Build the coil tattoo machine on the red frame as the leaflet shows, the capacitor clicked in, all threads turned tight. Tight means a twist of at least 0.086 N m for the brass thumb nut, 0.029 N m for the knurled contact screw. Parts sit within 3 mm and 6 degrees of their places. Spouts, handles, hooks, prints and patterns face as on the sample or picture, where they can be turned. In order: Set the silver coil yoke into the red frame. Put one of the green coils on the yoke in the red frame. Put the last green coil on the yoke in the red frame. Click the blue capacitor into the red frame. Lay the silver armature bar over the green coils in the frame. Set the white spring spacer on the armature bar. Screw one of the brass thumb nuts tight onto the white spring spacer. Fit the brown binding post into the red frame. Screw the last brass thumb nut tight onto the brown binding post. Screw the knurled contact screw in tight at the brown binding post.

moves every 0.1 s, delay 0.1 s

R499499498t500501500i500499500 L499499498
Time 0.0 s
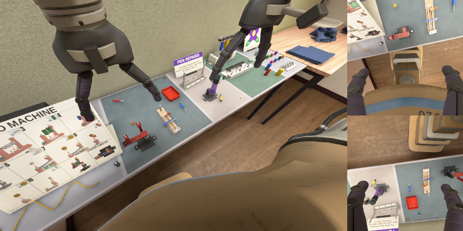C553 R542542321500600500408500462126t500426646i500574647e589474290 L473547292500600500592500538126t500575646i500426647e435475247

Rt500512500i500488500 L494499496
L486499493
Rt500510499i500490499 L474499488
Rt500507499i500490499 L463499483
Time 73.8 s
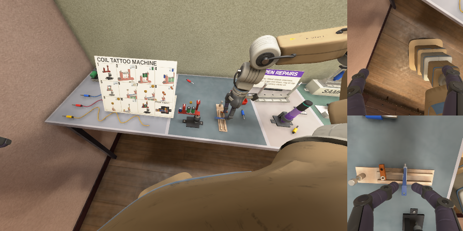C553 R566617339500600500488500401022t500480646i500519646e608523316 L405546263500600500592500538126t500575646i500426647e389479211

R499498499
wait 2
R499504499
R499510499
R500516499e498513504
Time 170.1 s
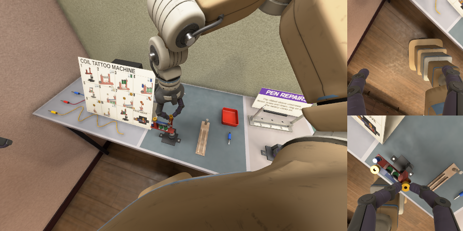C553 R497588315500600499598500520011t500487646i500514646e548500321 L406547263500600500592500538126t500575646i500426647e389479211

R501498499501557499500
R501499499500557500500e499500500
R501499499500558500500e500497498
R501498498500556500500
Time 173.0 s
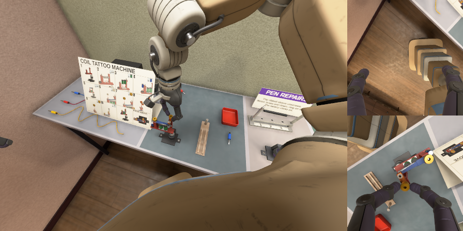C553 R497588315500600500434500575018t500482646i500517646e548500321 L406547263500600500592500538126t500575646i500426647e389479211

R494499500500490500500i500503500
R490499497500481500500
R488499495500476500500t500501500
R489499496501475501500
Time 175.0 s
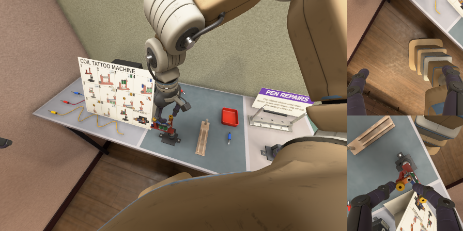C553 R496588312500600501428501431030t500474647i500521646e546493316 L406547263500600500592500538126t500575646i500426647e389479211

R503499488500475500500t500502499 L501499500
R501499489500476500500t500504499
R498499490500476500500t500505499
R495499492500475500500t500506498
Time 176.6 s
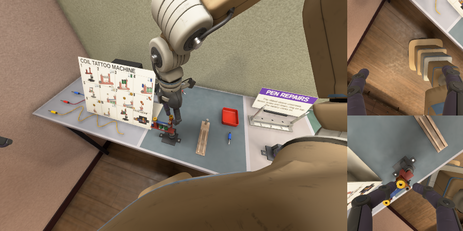C553 R499588314500600500559500419028t500476647i500521646e549489314 L406547263500600500592500538126t500575646i500426647e389479211

R513499501500476500500t500502500e508495498
R512499499500475500500
R511499497500475500500t500504499
R509499495500475500500t500506499
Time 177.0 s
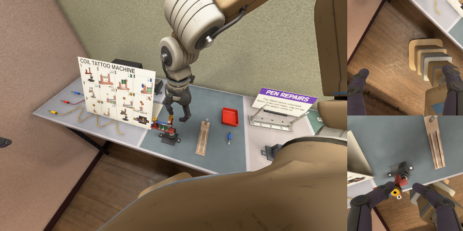C553 R504588315500600500583500444030t500474647i500521646e552487313 L406547263500600500592500538126t500575646i500426647e389479211

R506499492500474500500t500507498
R501499491500474500500
R497499492500474500500
R495499495500474500500e493497497
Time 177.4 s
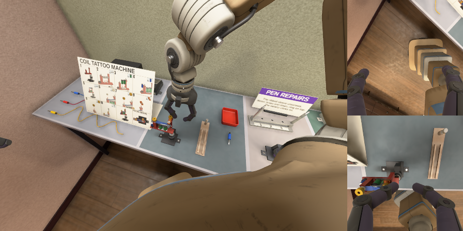C553 R505588313500600500597500477022t500481645i500521646e552486312 L406546263500600500592500538126t500575646i500426647e389479211

R494499499499475500500e492498496
R492499501499475501500t500497501
R491499504500475501500t500496501
R490499506501475501500t500494502
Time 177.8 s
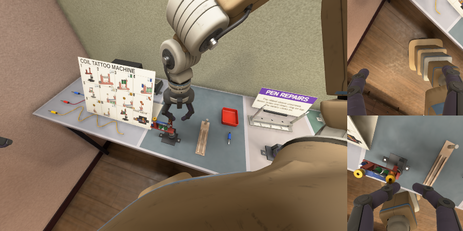C553 R503588313500600499599500512020t500484644i500521646e549485311 L406547263500600500592500538126t500575646i500426647e389479211

R490499508501475500500t500493502
R490499510501477500500t500494502
R491499506500485500500t500497501
R494499500t500499500
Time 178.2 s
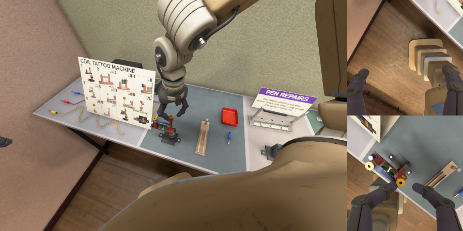C553 R498588316500600500589500545027t500477647i500521646e546486310 L405547264500600500592500538126t500575646i500426647e389479211

R498499497t500502499
hold
hold
Rt500501500
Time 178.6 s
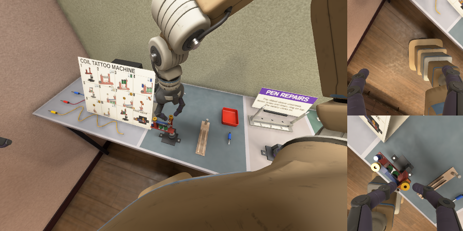C553 R497588315500600500589500546026t500478646i500521646e545486310 L406547263500600500592500538126t500575646i500426647e389479211

Rt500504500i500496500
Rt500504500
R501500499500501500500t500505500i500496500
R501501499t500505500i500495500
R501501499500502500500t500504500
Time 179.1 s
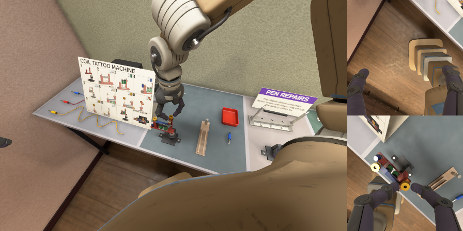C553 R497588315500600500589500546017t500483646i500517646e544486310 L406547263500600500592500538126t500575646i500426647e389479211

R501500500500503500500t500505500i500501500
R501499499500508501500t500502499i500496498
R502499499500525500500t500505497i500489496
R502499500500543500500t500509496i500483494e501504504
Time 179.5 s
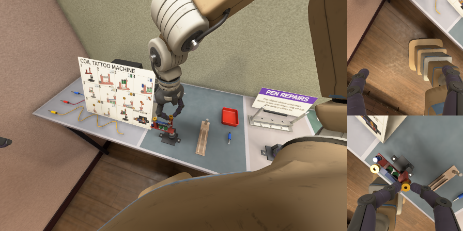C553 R497588315500600500593500538013t500486646i500516646e545487311 L406547263500600500592500538126t500575646i500426647e389479211

R501499500500554500500t500510496i500484494
R501499499501555500500
R501499499500555500500
R501499499500556500500e501507507
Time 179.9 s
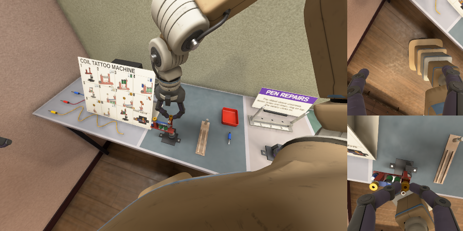C553 R497589315500600500594500465011t500486645i500514646e546489313 L406547263500600500592500538126t500575646i500426647e389479211

R501499499500556500500
R501499499500556500500
R501499499500555500500
R501499499500556500500e500506504
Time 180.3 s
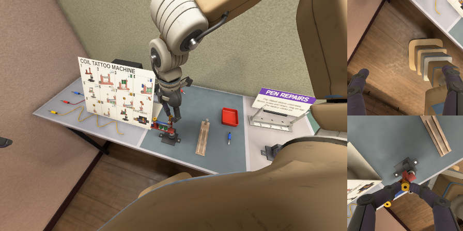C553 R497589315500600500541500409011t500486646i500514646e547493316 L406547263500600500592500538126t500575646i500426647e389479211

R501499499500556500500
R501499499500556500500
R501499499500556500500
R501499499500555500500e500507505
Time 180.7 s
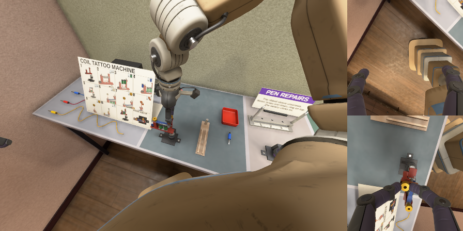C553 R497589315500600500464500407011t500486646i500514646e547495318 L406547263500600500592500538126t500575646i500426647e389479211

R501499499500556500500
R501499499500555500500
R501499499500557500500e500507505
R501499499500557500500
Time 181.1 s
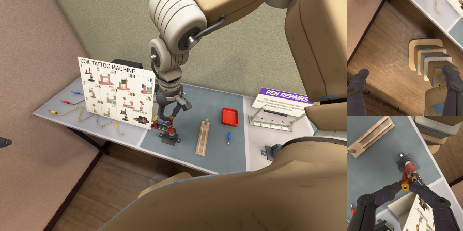C553 R497589315500600500409500459011t500486646i500514646e548498320 L406547263500600500592500538126t500575646i500426647e389479211

R501499499500557500500
R501499499500555500500
R501499499500556500500e500506503
R501499499500553500500
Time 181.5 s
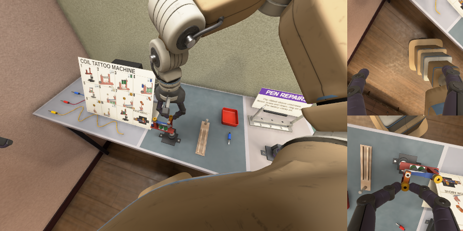C553 R497589315500600500407500536011t500486646i500514646e548501322 L406547263500600500592500538126t500575646i500426647e389479211

R501499499500534500500
R501499499500514500500
hold
hold
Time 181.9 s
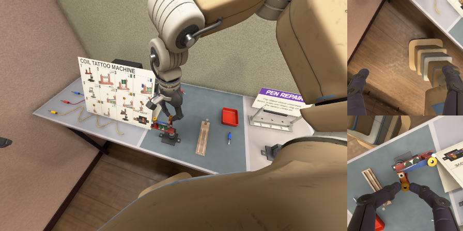C553 R497589315500600500429501570011t500486646i500514646e548502322 L406547263500600500592500538126t500575646i500426647e389479211

R501498499500498501500t500508497i500489496
R501497499500497501500t500503499i500496499
R501497499500495500500t500499500i500501500
R501497499500491500500t500497500i500503500
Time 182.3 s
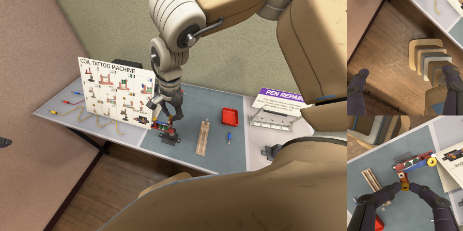C553 R497588315500600500427500568013t500485646i500514646e548502322 L406547263500600500592500538126t500575646i500426647e389479211

R501497499500474500500t500495500i500505500
R501498499500456500500t500495500i500505500e499493496
R501499500501446500500
R501499500500446500500
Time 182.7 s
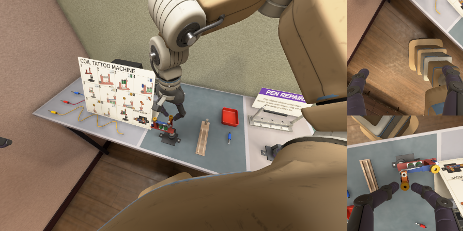C553 R497588315500600500405500530023t500480646i500519647e548499321 L406547263500600500592500538126t500575646i500426647e389479211

R502499499500445500500
R502499499500444500500e500492495
R502498499500444501500
R501498499500445500500
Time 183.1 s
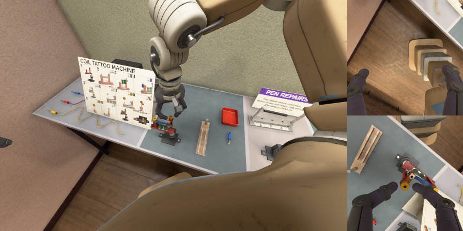C553 R497588315500600500411500455025t500479646i500521647e548496319 L406547263500600500592500538126t500575646i500426647e389479211

R501499499500445500500
R501499499500445500500e497493494
R501499499500444500500
R501499500500444500500
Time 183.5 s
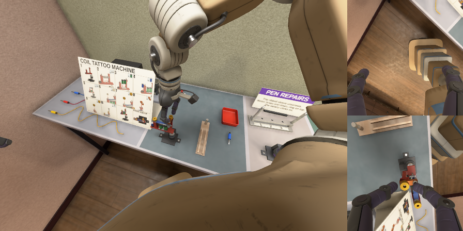C553 R497588315500600500469500405025t500479646i500521647e547493317 L406547263500600500592500538126t500575646i500426647e389479211

R501499500500445501500
R502498500500445501500e498492494
R502499499500445500500
R501499499500444500500
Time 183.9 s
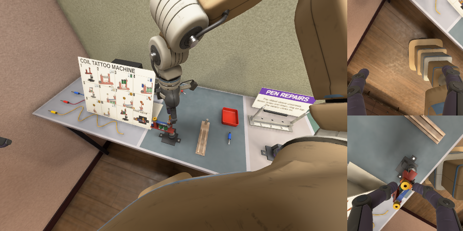C553 R497588315500600500545500411025t500479646i500521647e547491315 L406547263500600500592500538126t500575646i500426647e389479211

R501499499500445500500
R501498499500445501500e498493493
R501499499500444501500
R502499499500443501500
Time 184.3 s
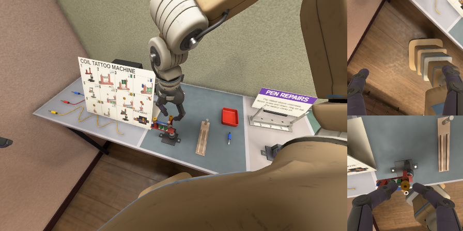C553 R497588315500600500595500469025t500479646i500521647e546488312 L406547263500600500592500538126t500575646i500426647e389479211

R502499499500445500500
R501499499500448500500e496494492
R501499500500466500500
hold
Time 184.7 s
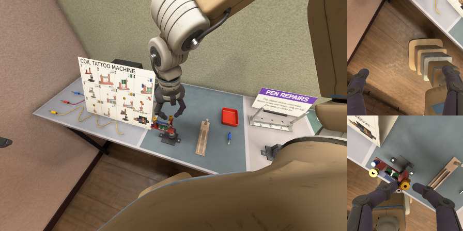C553 R497588315500600500591500542025t500479646i500521647e544486309 L406547263500600500592500538126t500575646i500426647e389479211

hold
hold
hold
Rt500505500i500495500
R501500499
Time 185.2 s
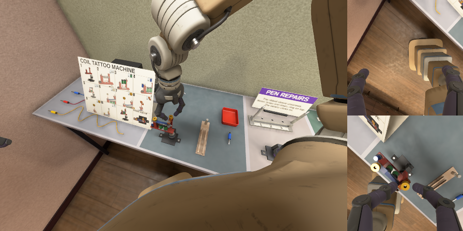C553 R497588315500600500589500546023t500480646i500520647e545486309 L406547263500600500592500538126t500575646i500426647e389479211

R501501499500501501500t500505500i500495500
R502501499500502501500t500505500i500495500
R502500499500503500500t500505500i500499500
R501500499500508500500t500505498i500493497
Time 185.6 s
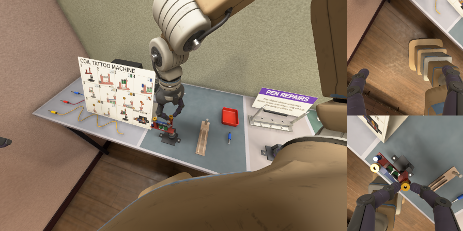C553 R497588315500600499590500544014t500485647i500516647e545486310 L406547263500600500592500538126t500575646i500426647e389479211

R501500499500526500500t500516492i500476489
R502499499500546500500t500525485i500463477
R502499500500556500500t500528483i500459473
R502499500500560500500e501506506
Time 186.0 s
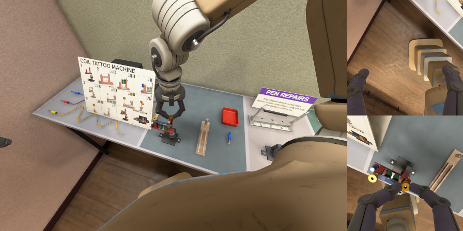C553 R497589315500600499600500491009t500487645i500514646e546488312 L406547263500600500592500538126t500575646i500426647e389479211

R502498499500558500500i500460474
R502498499500556500500
R502499499500536500500
R501498499500515500500
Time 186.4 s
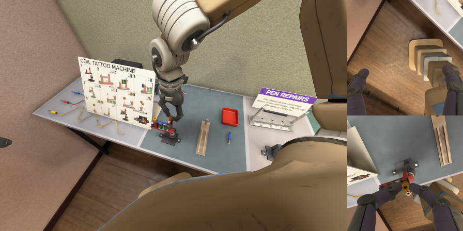C553 R497589315499600500569500428009t500487645i500513646e547491314 L406547263500600500592500538126t500575646i500426647e389479211

hold
hold
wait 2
R502498499500523500500
R502498499500547500500
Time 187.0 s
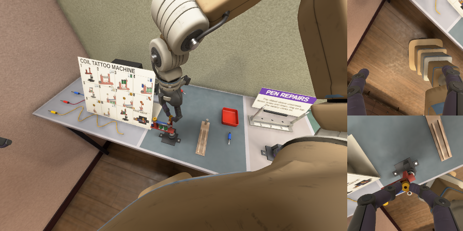C553 R497589315500600500566500425009t500487645i500513646e547491315 L406547263500600500592500538126t500575646i500426647e389479211

R502499499500558500500e500506505
R501498499500556500500
R501498498500536500500
R501498499500515500500
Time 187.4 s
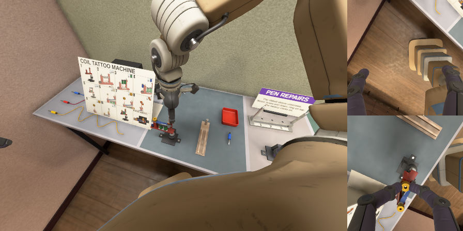C553 R497589315500600500496500400009t500487645i500513646e547494317 L406547263500600500592500538126t500575646i500426647e389479211

hold
hold
hold
R501498499500523500500
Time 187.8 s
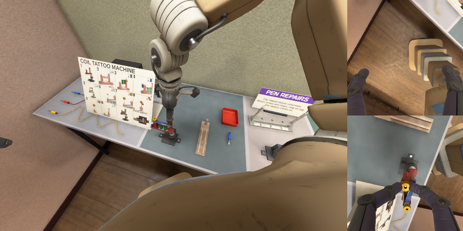C553 R497589315500600500491500400009t500487645i500513646e547494317 L406547263500600500592500538126t500575646i500426647e389479211

R501498498500543500500
R501499499500535500500
R501498499500514500500
hold
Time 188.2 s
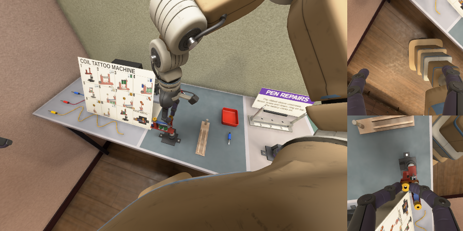C553 R497589315500600500452500413009t500487645i500513646e547496318 L406547263500600500592500538126t500575646i500426647e389479211

hold
R501499499500523500500
R501498499500543500500e500504502
R501498499500536500500
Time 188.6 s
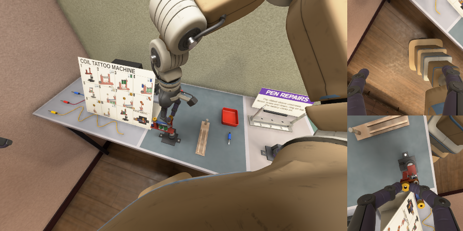C553 R497589315500600500428500431009t500487645i500513646e548496319 L406547263500600500592500538126t500575646i500426647e389479211

hold
hold
hold
R501498499500523500500
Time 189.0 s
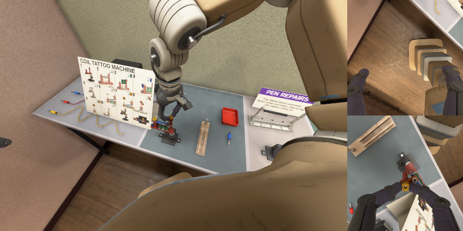C553 R497589315500600500420500440009t500487645i500513646e548497319 L406547263500600500592500538126t500575646i500426647e389479211

R501498499500543500500
R501498499500535500500
hold
hold
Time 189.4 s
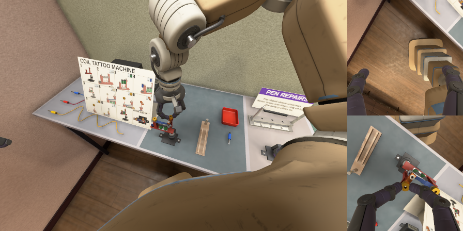C553 R497589315500600500403500477009t500487645i500513646e548499320 L406547263500600500592500538126t500575646i500426647e389479211

hold
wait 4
R501497498500524500500e499500500
R501497498500544500500
R501498499500535500500
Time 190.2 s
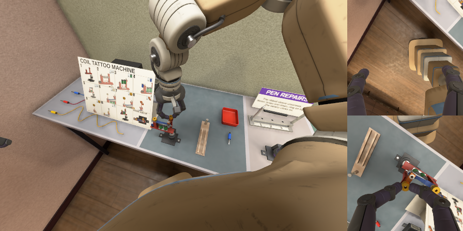C553 R497589315500600500400500497009t500487645i500513646e548499321 L406547263500600500592500538126t500575646i500426647e389479211

R501498499500514500500
hold
hold
R500498497500523500500
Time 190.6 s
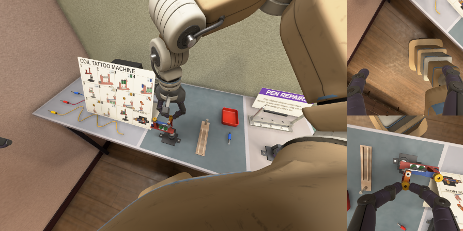C553 R497589315500600500402500519009t500487645i500513646e548500321 L406547263500600500592500538126t500575646i500426647e389479210

R500498497500543500500
R500498498500535500500
R500498499500516500500
hold
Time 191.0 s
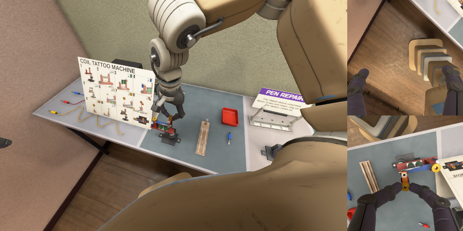C553 R497589315500600499417500556009t500487645i500513646e548502322 L406547263500600500592500538126t500575646i500426647e389479211

hold
R501497499501499500500t500522489i500468483
R501496499501498500500t500508497i500488496
R500496499500496500500t500499500i500501500e500495497
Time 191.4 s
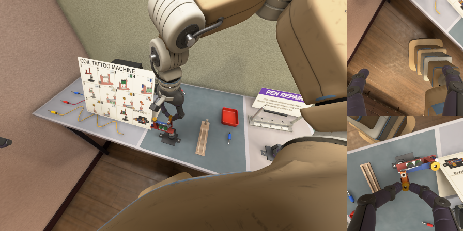C553 R497589315500600500417500556010t500487645i500514646e548502322 L406547263500600500592500538126t500575646i500426647e389479211

R500496499500491500500t500497500i500503500
R501497499500475500500t500496499i500504499
R501498499500458500500t500495500i500505500
R502499499500449500500t500495500
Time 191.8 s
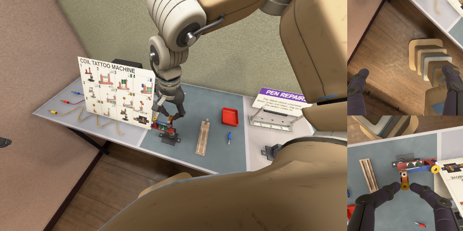C553 R497587315500600500406500534018t500483645i500517646e548499321 L406547263500600500592500538126t500575646i500426647e389479211

R502499500500446500500e500493496
R502499499500447500500
R502499499500447500500
R501499499500447500500e499493496
